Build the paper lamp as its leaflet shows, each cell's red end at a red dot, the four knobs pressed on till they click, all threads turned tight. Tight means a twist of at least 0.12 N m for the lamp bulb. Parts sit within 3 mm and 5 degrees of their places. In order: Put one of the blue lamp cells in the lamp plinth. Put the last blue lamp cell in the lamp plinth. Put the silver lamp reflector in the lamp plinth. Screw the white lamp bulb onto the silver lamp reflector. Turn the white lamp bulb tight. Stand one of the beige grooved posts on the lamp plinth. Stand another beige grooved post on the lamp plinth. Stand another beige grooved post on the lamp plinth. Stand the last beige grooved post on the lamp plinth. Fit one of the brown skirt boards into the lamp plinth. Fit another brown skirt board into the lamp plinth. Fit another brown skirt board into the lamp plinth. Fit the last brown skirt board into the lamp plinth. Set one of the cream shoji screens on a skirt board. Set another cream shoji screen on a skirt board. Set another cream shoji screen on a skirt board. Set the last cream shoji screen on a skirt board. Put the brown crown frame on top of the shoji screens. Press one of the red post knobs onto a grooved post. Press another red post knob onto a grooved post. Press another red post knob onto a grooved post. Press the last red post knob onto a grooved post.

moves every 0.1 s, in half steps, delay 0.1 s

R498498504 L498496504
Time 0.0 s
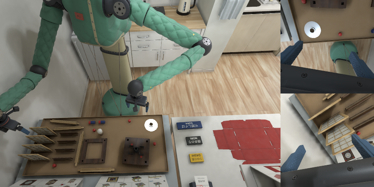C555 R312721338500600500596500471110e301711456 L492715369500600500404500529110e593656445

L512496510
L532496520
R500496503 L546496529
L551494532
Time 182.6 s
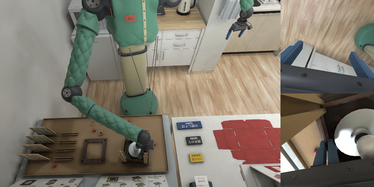C555 R505771321508600498401508509014e394686383 L699712537500600500403500476110e650547579

R499496501
R499482501
R499462501
R497442500e498476486
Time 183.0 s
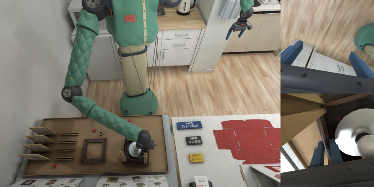C555 R505769321508600498401508509014e393685383 L699712537500600500403500477110e649547579

R496430501e495470483
R496426501
R499428501
R499426501
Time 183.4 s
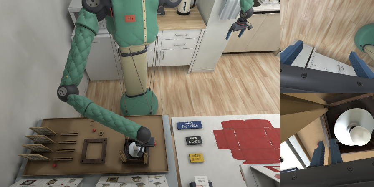C555 R505752320509600498401509509014e389679380 L699712537500600500403500476110e649547579

R497432503
R489440500500502500509
R472452499500504500500
R446468498503510500500
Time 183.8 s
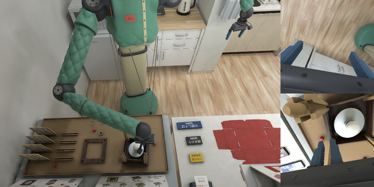C555 R504741320508600498401508510020e385674379 L699712537500600500403500477110e649547579

R414478495503518500500
R388484494503524500500
R377490493503528500500
R374494493503528500500e424480532
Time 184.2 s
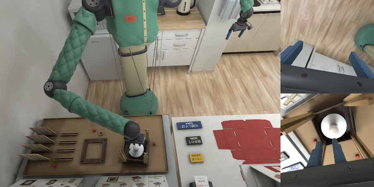C555 R484737319508600498403508525023e368671385 L699711537500600500403500477110e649547579

R376496492503528503500e426476532
R374496491503528503500e429476535
R374498491503528500500
R373496492503528500500
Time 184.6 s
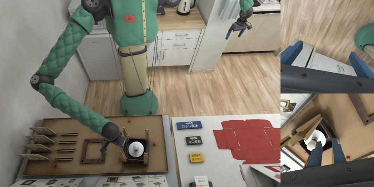C555 R457736317507600499411506545023e350665394 L699712537500600500403500476110e650548579

R373496492501528501500
R370496492503528503500
R374498493501528501500
R373498492501528501500
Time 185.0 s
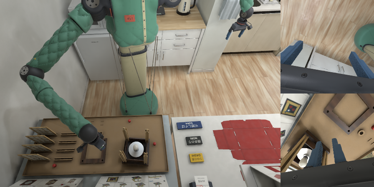C555 R427736316505600499424505565023e336659405 L699711537500600500403500476110e650548579

R372498490501528501500
R376496492501528501500e458468534
R370496492501528501500
R373496492501528501500
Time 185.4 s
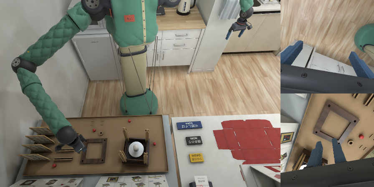C555 R399736314504600499439503579023e325652414 L699712537500600500403500476110e650548579

R371496493501528501500
R370496492501528501500
R373498492501528501500
R373498492501528501500
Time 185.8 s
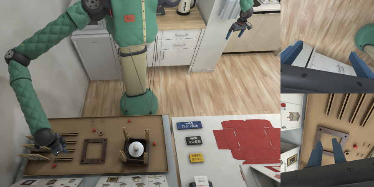C555 R375735312503600500455502589023e318647423 L699711537500600500403500476110e650548579

R376496492500528503500e484480518
R370496492500530503500e485482516
R376496492500528503500e490488512
R377500493501528501500e494492505
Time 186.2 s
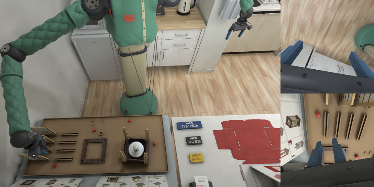C555 R348735310502600500475501597023e314642427 L699711537500600500403500476110e650548579

R377500493500528503500
R394508494500524503500
R412516496500518503500
R446524498499512501500
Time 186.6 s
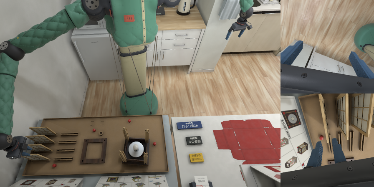C555 R323737309501600500494500600023e313642428 L699711537500600500403500476110e650548579

R475526499
R493522501
hold
hold
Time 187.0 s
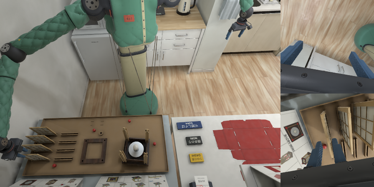C555 R318743309500600500498500600023e314644428 L698711537500600500403500477110e650548579

hold
hold
hold
R501498501
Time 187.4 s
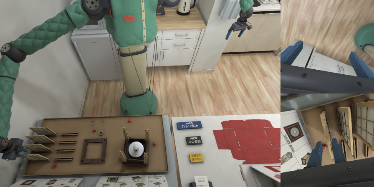C555 R318742309500600500498500600023e314644428 L699711537500600500403500477110e650548579

R504498502
R504496502
hold
R501496501
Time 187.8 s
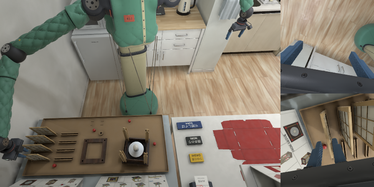C555 R318742308500600500498500600023e314644428 L699711537500600500403500477110e650548579

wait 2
R500504503
R498516504
R498524504501502501500
R498526504
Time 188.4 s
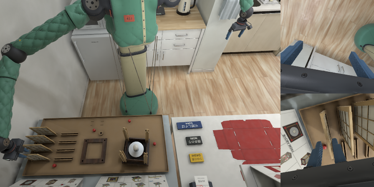C555 R318746309500600500499500600023e315646427 L699711537500600500403500476110e650548579

R500524503500500500500
R500522503
R500512503
R500502503
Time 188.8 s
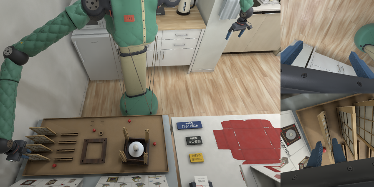C555 R318751309500600500499500600023e316648426 L699711537500600500403500477110e650548579

hold
R500498503500500500476
hold
hold
hold
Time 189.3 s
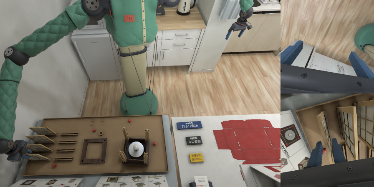C555 R318751309500600500499500600005e316648426 L699711537500600500403500476110e650548579

R501496501
hold
hold
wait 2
R500472503
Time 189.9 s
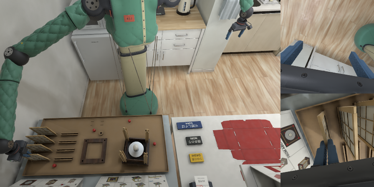C555 R318751309500600500499500600004e316648426 L699711537500600500403500477110e650548579

R501450501
R503440503
R513442505
R536442513
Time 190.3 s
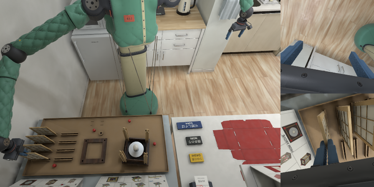C555 R319740309500600500499500600004e314643428 L698711537500600500403500477110e650548579

R567446520500502497500e488472511
R589448526
R605450531
R615452536501502499500
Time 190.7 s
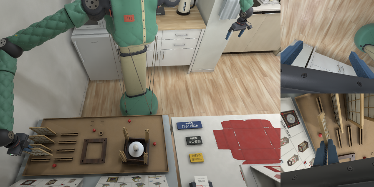C555 R337729314501600500500500600004e310637432 L699711537500600500403500476110e650548579

R617454536
R616456535500502497500
R617456536
R613456534500502497500
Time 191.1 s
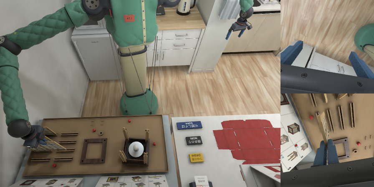C555 R366719322501600500501500600004e310636433 L699711537500600500403500477110e650548579

R616456535e514506477
R618456530501502499500e518510470
R616456526501502499500
R620454518500502497500
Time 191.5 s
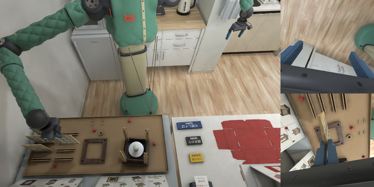C555 R388711327502600500503500600004e313638427 L699711537500600500403500476110e650548579

R616456508500502497500
R615456498
R618454489500502500500
R616454478500504500500e570530419
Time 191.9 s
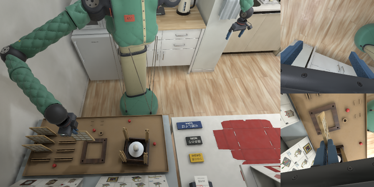C555 R414701326503600500504500600004e322644415 L699712537500600500403500476110e650548579

R614456471500502497500e578528417
R613456467500502497500e583524419
R613458467
R609458468499502499500
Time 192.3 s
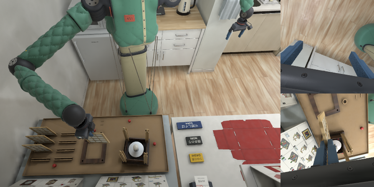C555 R442691317504600500506500600004e339649397 L699712537500600500403500477110e650548579

R609456468
R610456466499502499500
R609458468499502499500
R609462468499502499500e606498435
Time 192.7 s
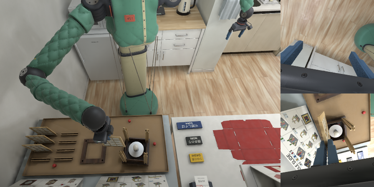C555 R467682309505600500508500600004e360651382 L699712537500600500403500477110e650548579

R603468468e602492442
R585480474499502499500
R560496483
R529514493
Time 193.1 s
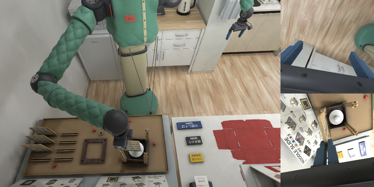C555 R484680304505600499509500600004e376650373 L699712537500600500403500477110e650547579

R507522499500500497500
R496516501
hold
R499498501
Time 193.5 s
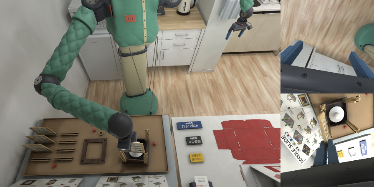C555 R484683303506600500509500600004e377652373 L699711537500600500403500476110e649547579

hold
hold
R499502501
R497506503
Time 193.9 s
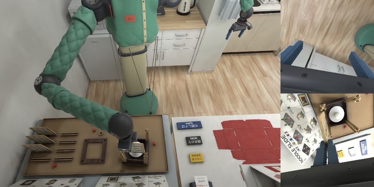C555 R485684303506600500509500600004e378652373 L699712537500600500403500476110e650548579

R494508503
R494506503
R497506503
R499508501
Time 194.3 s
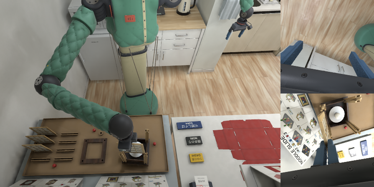C555 R485686303506600500509500600004e378653373 L699711537500600500403500477110e649547579

R499508501
R497508503
R497508503
R497508503
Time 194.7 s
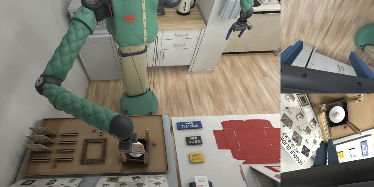C555 R485688303506600500509500600004e378654374 L699712537500600500403500476110e650548579

R496506501
R496506501
R497508503
R497508503
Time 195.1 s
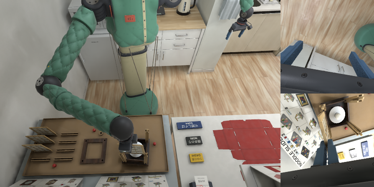C555 R485690304506600500509500600004e378655374 L699711537500600500403500476110e649547579

R496504501
R493502501499502501500
R496504501500502503500
R500506503500500503500
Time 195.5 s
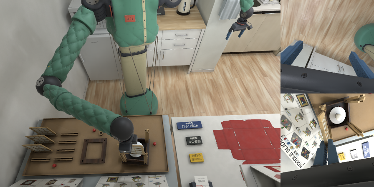C555 R484692303505600500510500600004e378656374 L699712537500600500403500476110e649547579

R504504502501500504500
R506502500500500506500
R506502500500500506500
R504502502
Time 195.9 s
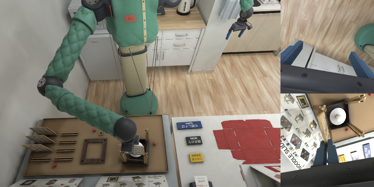C555 R486693303500600500510500600004e380656373 L699712537500600500403500477110e650547579

hold
R497498503
hold
hold
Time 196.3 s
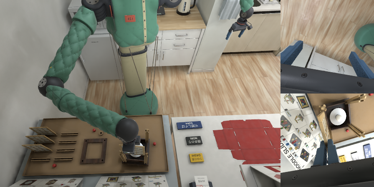C555 R486694303500600500510500600004e381656373 L699711537500600500403500477110e649547579

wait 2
R497498503
hold
R494498503
hold
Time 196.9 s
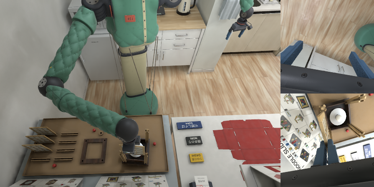C555 R486694303500600500509500600004e381656373 L699712537500600500403500476110e649547579

hold
R497520503
R499546501
R499566501
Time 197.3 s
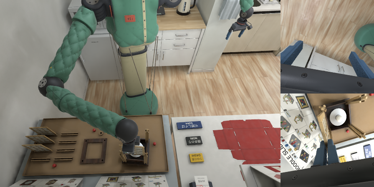C555 R486699303500600500509500600004e381658374 L699712537500600500403500476110e649547579

R496572501e513524505
R494578503500498500500
R496574501
R497576503500500500500
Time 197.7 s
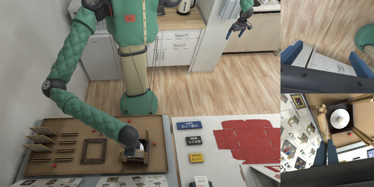C555 R486716303500600500508500600004e381664376 L699712537500600500403500476110e650547579

R496570501
R496558501
R497540503
R499526501
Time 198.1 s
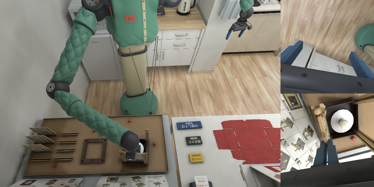C555 R486729303500600500509500600004e383669378 L699712537500600500403500476110e650547579

R499520501
R497508503
R497500503
hold
